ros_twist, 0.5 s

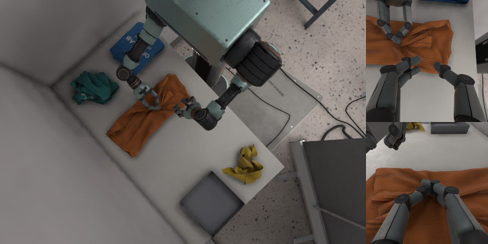R 315 9 41, 3 86 -51, 100 -2 4, 0, tips 0 4 143, 12 -3 144, -12 7 148. L 226 97 94, -1 -59 -81, -100 2 0, 26, tips 0 22 145, 12 -21 146, -12 -21 146. Base. Camera 383 246 1322, -8 -7 -99, -69 73 0

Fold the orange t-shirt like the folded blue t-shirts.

right_twist: {linear: {x: 0.000, y: 0.003, z: -0.003}, angular: {x: 0.02, y: 0.01, z: 0.00}}
right_gripper: {position: 0.001}
right_thumb: {thumb_x: 0.000, thumb_y: 0.000, thumb_z: 0.000}
right_index: {index_x: 0.000, index_y: 0.000, index_z: 0.000}
right_middle: {middle_x: 0.000, middle_y: 0.000, middle_z: 0.000}
left_twist: {linear: {x: -0.007, y: 0.000, z: 0.000}, angular: {x: 0.00, y: 0.00, z: 0.00}}
left_gripper: {position: 0.026}
left_thumb: {thumb_x: 0.000, thumb_y: 0.000, thumb_z: 0.000}
left_index: {index_x: 0.000, index_y: 0.000, index_z: 0.000}
left_middle: {middle_x: 0.000, middle_y: 0.000, middle_z: 0.000}
cmd_vel: {linear: {x: 0.000, y: 0.000}, angular: {z: 0.000}}
